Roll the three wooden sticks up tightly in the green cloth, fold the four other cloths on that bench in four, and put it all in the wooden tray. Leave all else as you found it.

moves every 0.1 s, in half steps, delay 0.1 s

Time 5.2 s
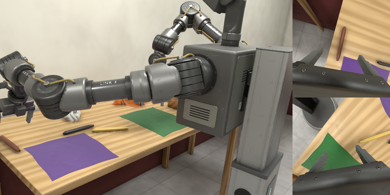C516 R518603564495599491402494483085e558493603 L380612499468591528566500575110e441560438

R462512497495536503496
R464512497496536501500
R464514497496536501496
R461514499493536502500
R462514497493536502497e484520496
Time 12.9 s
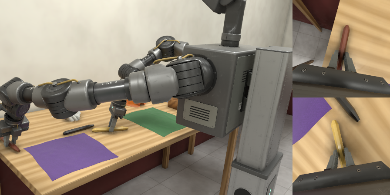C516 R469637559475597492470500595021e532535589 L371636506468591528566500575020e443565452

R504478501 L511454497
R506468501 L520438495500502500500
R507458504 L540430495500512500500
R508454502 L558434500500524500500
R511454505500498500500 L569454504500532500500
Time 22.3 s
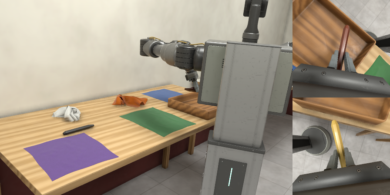C516 R671607640475597508527500596021e731507596 L592606662541591488473500404020e511541647

R500500500500498500500 L498500500 B500500568
R498498500 B500500573
B500500577
B500500580
B500500582
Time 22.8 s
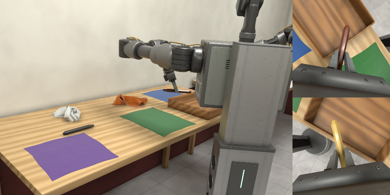C516 R639607652474597500500500600021e708507625 L556607652542591500500500400020e483541617

B500500583
B500500582
B500500582
B500500582
B500500580
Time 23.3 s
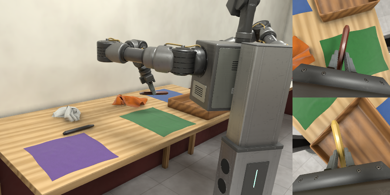C516 R595607654475597491466500594021e666507654 L517607626540591514533500406020e459541564

B500500576
B500500572
B500500567
B500500562
B500500556
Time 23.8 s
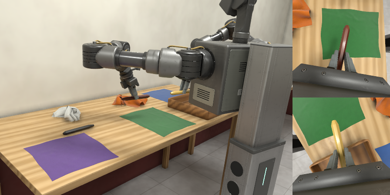C516 R564607646478597486444500583021e636507663 L496607600535591523555500417020e454541529

R502500500 B500500549
B500500543
L501498502 B500500536
B500500527
R502498500 B500500519
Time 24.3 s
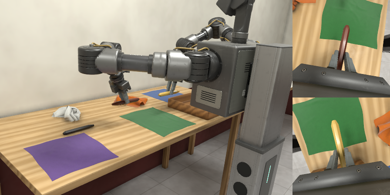C516 R545607637481597482431500572021e612508666 L485607580531590529568500427020e456541501

B500500511
R503500503500502500500 L503500503
hold
hold
hold
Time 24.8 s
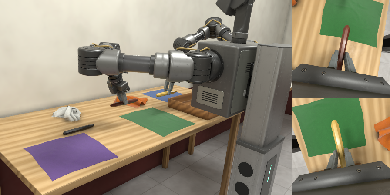C516 R542607635481597482430500571021e607507666 L484607577530591530570500429020e458541496

hold
R495502497
R489508493
R478516488
R467524484
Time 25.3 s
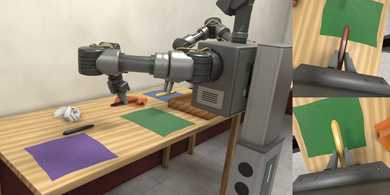C516 R541608635481597482430500571021e606508665 L484607577530591530570500429020e458541496

R456530477
R451532474
R451534474500498500500
R451536474
R451536474
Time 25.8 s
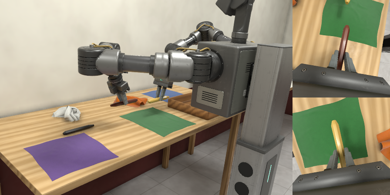C516 R528617628482597482429500570021e591516660 L484607577530591530570500429020e458541496

R451536474
R453538474
R456542477
R469548484
R483550492
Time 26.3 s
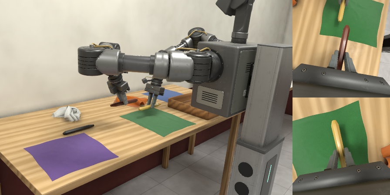C516 R518626622482597482429500570021e581524654 L484607577530591530570500429020e458541496

R495544497
R500536500
R500524500
R500516500
hold
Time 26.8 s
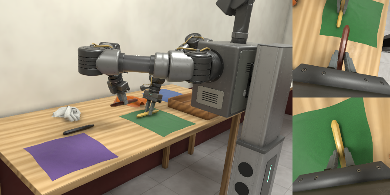C516 R516635622482597482429500571021e578532652 L484607577530591530570500429020e458541496

R502502499500500500510
R502500499500500500505
hold
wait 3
R500498500
R501488502
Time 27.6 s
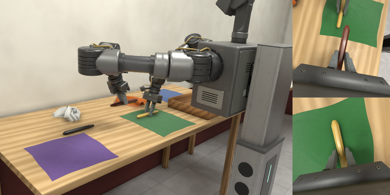C516 R516636622482597482429500571026e578533652 L484607577530591530570500429020e458541496

R503476503e504478501
R506456508e511460505
R511440515500498500503
R524436537503500497500
R534444562508500492504
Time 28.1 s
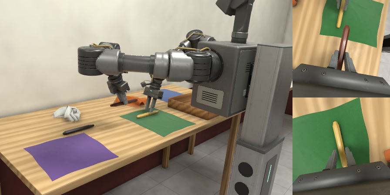C516 R518627624482597482429500570029e582523654 L484607577530591530570500429020e458541496

R542460580511500488500
R544470589511500488500e534476521
R546476591511500488500e532484520
R544478589512500486504e527488517
R543478587514500487500e523490514
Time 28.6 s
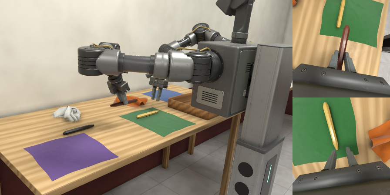C516 R527618642490599490429500570030e588517658 L484607577530591530570500429020e458541496

R539480577511500488500e521500515
R534484564508500492500
R527490550508500494500
R518492535505500495500
R509494521503500497500
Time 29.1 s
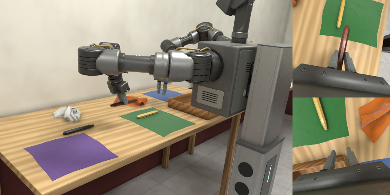C516 R537613662499600499429500570034e594515661 L484607577530591530570500429020e458541496

R504496509
R501498502502500499500
hold
hold
hold
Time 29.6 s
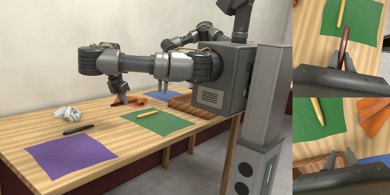C516 R538613663500600500429500570034e594515661 L484607577530591530570500429020e458541496

L505502505
L512504511
L525510523
L535516533
L545520544
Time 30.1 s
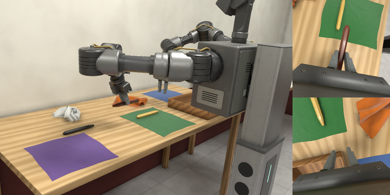C516 R538613663500600500429500570034e594515661 L487608580530591530570500429020e458542499

L548522549
L552524550
L554524550500498500500
L554522550
L554522550
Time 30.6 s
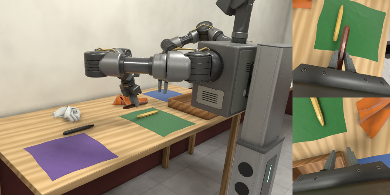C516 R538613663500600500429500570034e594515661 L501615594530591530571500429020e460548516

L552524550
L551524552e522514561
L552524550e524510561
L552522550
L552526548
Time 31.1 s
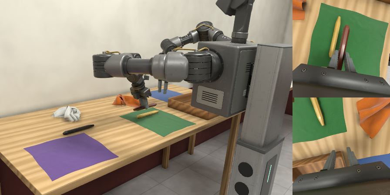C516 R538613663500600500429500570034e594515661 L513620606530591530571500429020e465551529

L548530547
L535540535
L521550522502498500500
L510550509
L503540503
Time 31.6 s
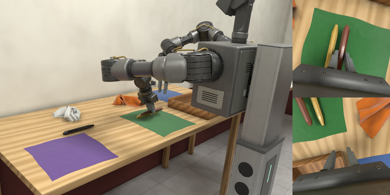C516 R538613663500600500429500570034e594515661 L522632615530591530571500430020e472560541

L502526500500500500500
L502518500
hold
L500502500500500500510
R500500500 L500500500500500500505
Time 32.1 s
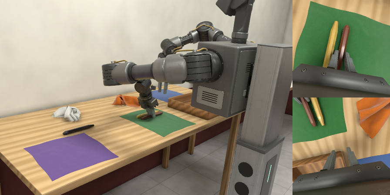C516 R538613663500600500429500570034e594515661 L522636615530591530571500430020e473562541

hold
hold
hold
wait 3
L500498500
L500496500
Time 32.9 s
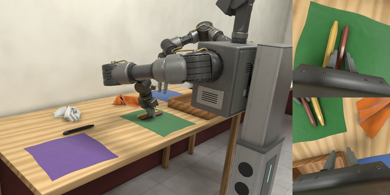C516 R538613663500600500429500570034e594515661 L522636615530591530571500430025e473563541

L500490500
L500482498
L500476500
L500476500
L500480500
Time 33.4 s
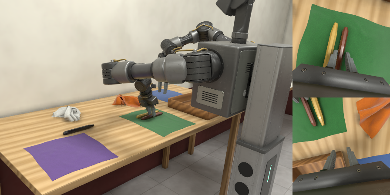C516 R538613663500600500429500570034e594515661 L522633615530591530571500430025e473561541

L500486500
L500492500500500500505
L498496500
L498496501500500500518
L495496505
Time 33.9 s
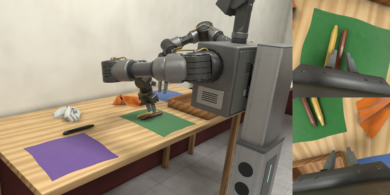C516 R538613663500600500429500570034e594515661 L522629615530591530571500430030e472559542

L494498509500500500514
L491498510
L489496510500500500509
L492496508
L494498507500500500503
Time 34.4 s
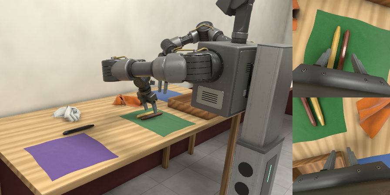C516 R538613663500600500429500570034e594515661 L520629617530591530571500430065e473558542

L497500503
L498498501
hold
hold
L500500500
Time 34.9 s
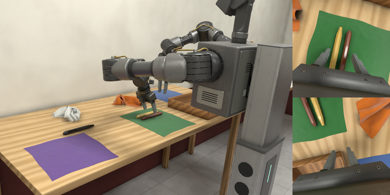C516 R538613663500600500429500570034e594515661 L519628618530591530571500430068e473557543

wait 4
L500502498
hold
hold
hold
L500502500
L500506500
L500514500
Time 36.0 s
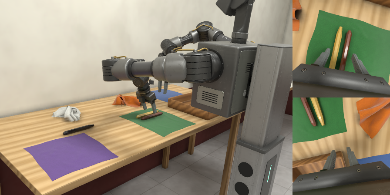C516 R538613663500600500429500570034e594515661 L519629618530591530571500430068e473558543

L500518500
L500522500
L500522500
L500520500
L500516500
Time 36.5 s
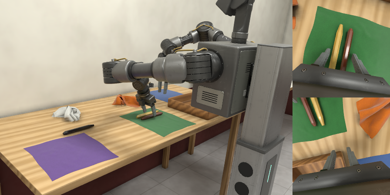C516 R538613663500600500429500570034e594515661 L519633618530591530571500430068e473561543

L500510500
L500506500e500494502
Le500494502
hold
hold
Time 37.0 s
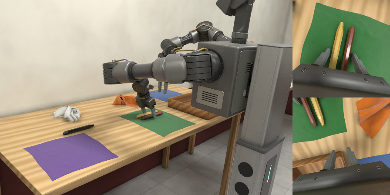C516 R538613663500600500429500570034e594515661 L519636618530591530571500430068e474561543

L500500500500500500495
hold
hold
hold
L500500500500500500495
hold
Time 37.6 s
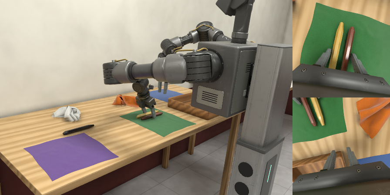C516 R538613663500600500429500570034e594515661 L519636618530591530571500430058e474561543

L500500500500500500495
hold
L500500498500500500495
hold
L500500500500500500495
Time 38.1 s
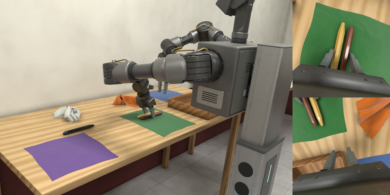C516 R538613663500600500429500570034e594515661 L519636618530591530571500430048e474561543

hold
L500500500500500500495
hold
hold
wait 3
L500500500500500500509
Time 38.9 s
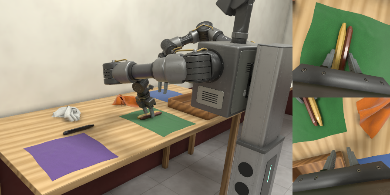C516 R538613663500600500429500570034e594515661 L519636618530591530571500430041e474561543

hold
hold
hold
L500494500
L499484498
L495466495
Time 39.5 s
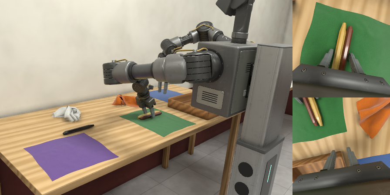C516 R538613663500600500429500570034e594515661 L519636618530591530571500430050e474561543

L492444492
L478436482500500502500
L455442466497500503500
L436462451495500505500
L422478442495500505500
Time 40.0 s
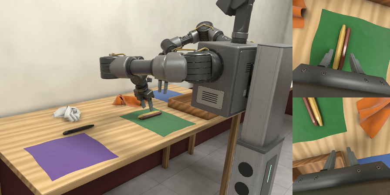C516 R538613663500600500429500570034e594515661 L514624614528591530571500430050e470553539

L416490438495500505500
L416496438493500504500e473476440
L418496439493500504500
L416494438494500507500
L416494438494500507500
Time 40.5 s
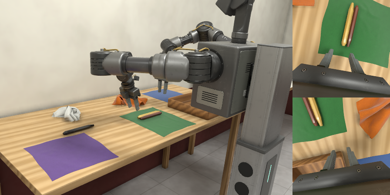C516 R538613663500600500429500570034e594515661 L494620599525594525572500430050e462547523

L416494438494500507500
L418496439493500504497e490472450
L416496438492500506500e488460456
L416492440494500507500e491466454
L416492440494498507500e492474457
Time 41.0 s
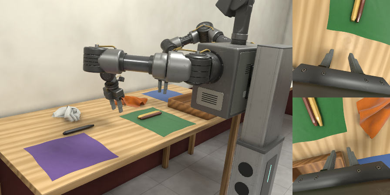C516 R538613663500600500429500570034e594515661 L473619583520596520571500430047e459541510

L419498437495498505500e495482460
L416494438494500507500e498470467
L414494438494500507500e500470473
L418496439492500506500
L422502442495500505500
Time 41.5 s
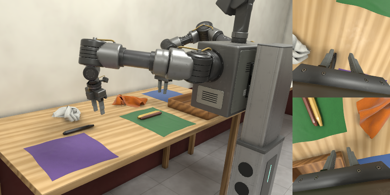C516 R538613663500600500429500570034e593515661 L452618568515598516572500430047e458535500

L428516448495500503500
L439528454497498503497
L453530466
L469526476500500502500
L481516487
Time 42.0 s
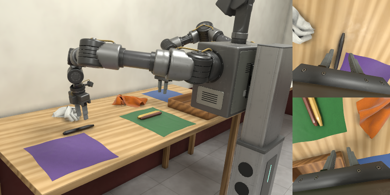C516 R538613663500600500429500570034e594515661 L435622555512598513572500431047e458536497

L491510494
L497504497
hold
hold
hold
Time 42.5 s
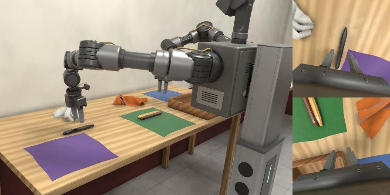C516 R538613663500600500429500570034e594515661 L432624553512598512572500431044e458537497

L500504500
L500512500500500500497
L500522500
L500530500
L500536500500500500497
L500538500500500500495
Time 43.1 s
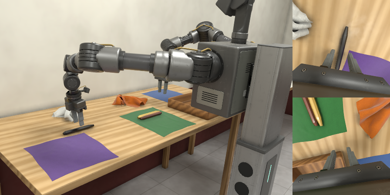C516 R538613663500600500429500570034e594515661 L432629553512598512572500431038e458539498

L500532500
L500526498
L500518500
L500512500
hold
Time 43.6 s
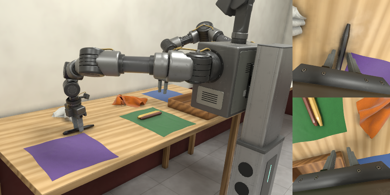C516 R538613663500600500429500570034e594515661 L432636553512598512572500431036e458544499

hold
L500498500500500500495
hold
L500500500500500500495
L500500500500500500495
hold
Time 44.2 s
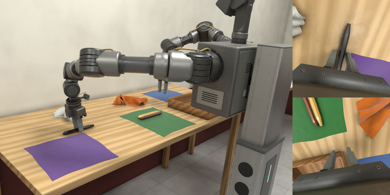C516 R538613663500600500429500570034e594515661 L432637553512598512572500431026e458544499

L500500500500500500495
hold
L500500500500500500495
hold
L500498498500500500495
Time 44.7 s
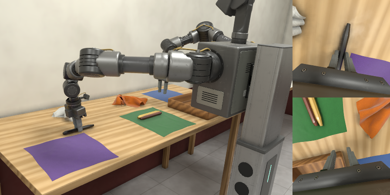C516 R538613663500600500429500570034e594515661 L432637553512598512572500431019e458544499

hold
hold
hold
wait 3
L502490500
L503478503
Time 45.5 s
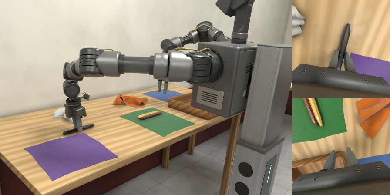C516 R538613663500600500429500570034e594515661 L432636553512598512572500431019e458544499

L507456504
L513438507e502460492
L527426517
L543432527
L560456539
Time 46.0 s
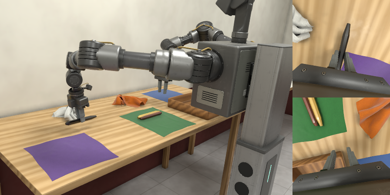C516 R538613663500600500429500570034e594515661 L436623556512598513572500431019e458537497

L572480551
L578494558
L580498559
L580498559e503498538
L580498559
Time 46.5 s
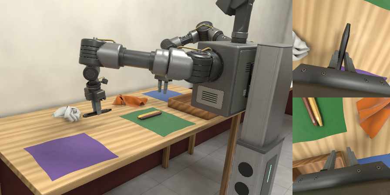C516 R538613663500600500429500570034e594515661 L454619569512599512572500431019e458535502

L580498559
L580498559
L581500557
L579498556
L578498558500502500500
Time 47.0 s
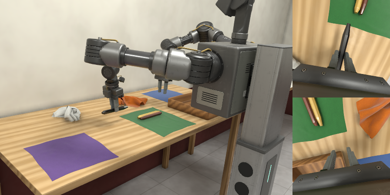C516 R538613663500600500429500570034e594515661 L474619583512598512572500431019e460536515

L580496559e524496572
L580498559e524496570
L580498559e528496571
L579500556e532486570
L579498556e540482574
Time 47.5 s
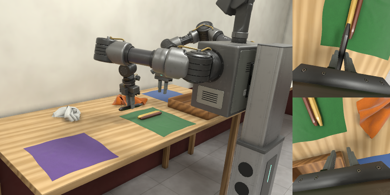C516 R538613663500600500429500570034e594515661 L496619600512599512571500430019e468535536

L581498557e542488572
L578498558
L572508552
L562518548
L546528538
